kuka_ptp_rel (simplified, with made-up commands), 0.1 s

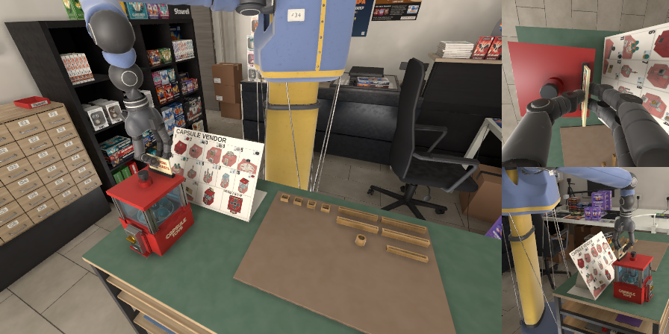R joints 105 69 -122 108 -73 3 -27, 621 -536 274, -7 3 -100, -90 43 8, 0, tips 0 -11 176, 15 10 177, -15 10 178. Torso joints 933. Base. Camera 1244 -209 650, -84 -4 -55, -3 100 -2

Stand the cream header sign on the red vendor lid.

PTP_REL {A1 -0.19, A2 -0.05, A3 -0.01, A4 -0.14, A5 0.17, A6 -0.07, A7 -0.08}
